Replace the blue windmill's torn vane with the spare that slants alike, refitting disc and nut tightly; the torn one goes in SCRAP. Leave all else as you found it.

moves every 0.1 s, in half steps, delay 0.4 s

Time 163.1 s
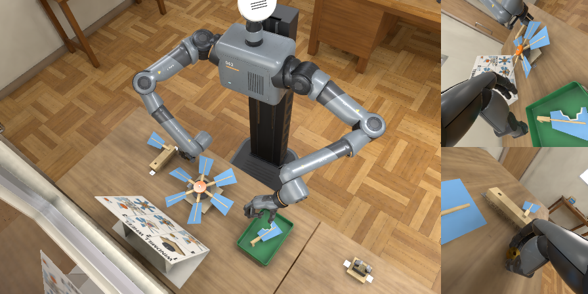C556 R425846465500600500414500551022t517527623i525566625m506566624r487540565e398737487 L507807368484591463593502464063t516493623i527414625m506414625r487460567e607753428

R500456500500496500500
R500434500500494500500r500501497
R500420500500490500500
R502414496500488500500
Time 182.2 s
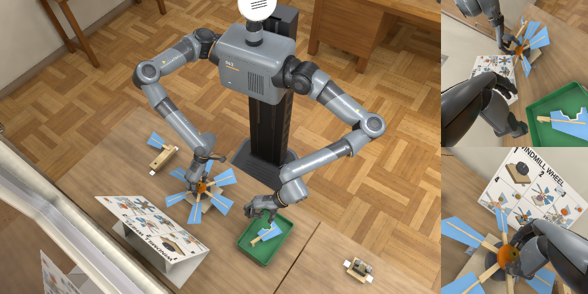C556 R444823415500600500442500419035t516521623i526573625m506573625r487541567e408716475 L507807368484591463593502464063t516493623i527414625m506414625r487460567e607752428

R498500498500498498500
hold
Rm500499500
Rt500504500i500495500m500495500
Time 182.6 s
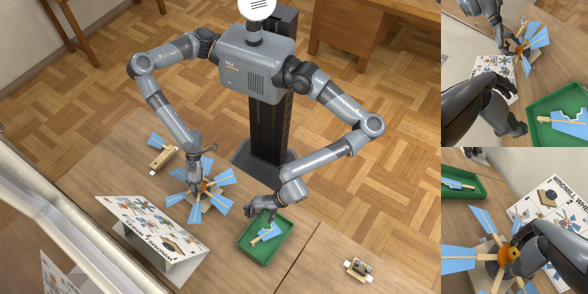C556 R444823415500600500486499401035t516521623i526573625m506573625r487541567e403710482 L507807368484591463593502464063t516493623i527414625m506414625r487460567e607752428

R500500502m500495500
Rt500504500i500495500m500495500
Rt500504500i500495500m500495500
Ri500495500m500495500
Rt500499500i500499500m500499500
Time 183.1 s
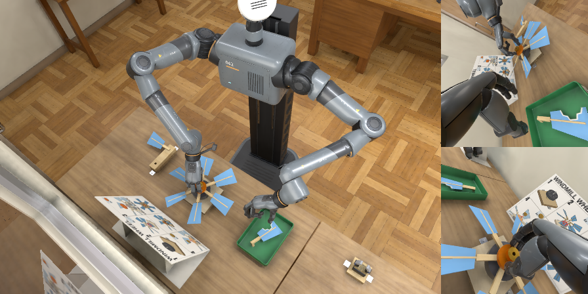C556 R443823415500600500486500401030t517523623i526570625m506570625r487541567e403710482 L507807368484591463593502464063t516493623i527414625m506414625r487460567e607752428

R500500502500516500500t501507498i500497499m500497498r500500499
R500500502500542500500t502514496i500494498m500494497r500500497
R500502500500570500500t502518495i499491497m500491496e518524472
R500500500500590500500t502516496r500500497
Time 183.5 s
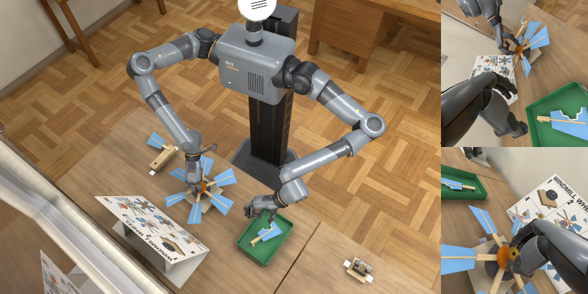C556 R443823415500600500486500401024t516525624i525566625m506566625r487541567e403710482 L507807368484591463593502464063t516493623i527414625m506414625r487460567e607752428

R500500500502600500500t502516496i499491498m500491497r500500497
R500500498502602500500r500500497
R500500500502602500500r500500497
R500502500500604500500t502517495m500492497r500500497
